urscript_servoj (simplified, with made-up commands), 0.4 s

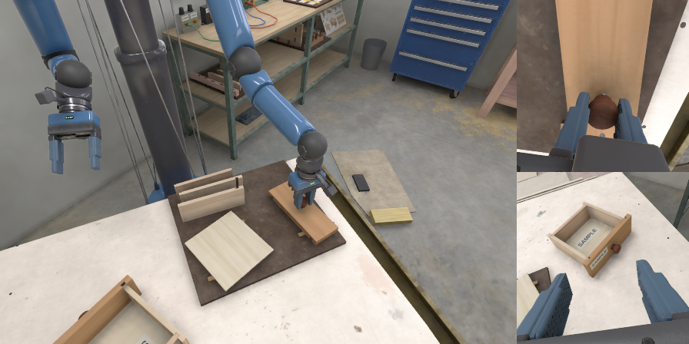R joints -12 -29 138 -25 -60 -151, 422 -228 1047, 79 -21 -58, -26 -97 0, 70. L joints 12 25 53 0 -78 168, 559 315 803, 0 0 -100, 0 100 0, 30. Torso joints 778. Base. Camera 1039 -53 1511, -65 29 -70, 41 91 0
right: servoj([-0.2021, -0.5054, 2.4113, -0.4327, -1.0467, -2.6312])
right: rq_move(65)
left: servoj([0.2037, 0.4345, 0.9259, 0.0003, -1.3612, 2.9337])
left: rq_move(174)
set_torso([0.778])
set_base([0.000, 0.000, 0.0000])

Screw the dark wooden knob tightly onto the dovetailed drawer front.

right: servoj([-0.2037, -0.5014, 2.4087, -0.4336, -1.0496, -2.6310])
left: servoj([0.2041, 0.4513, 0.8719, 0.0005, -1.3243, 2.9289])
left: rq_move(254)
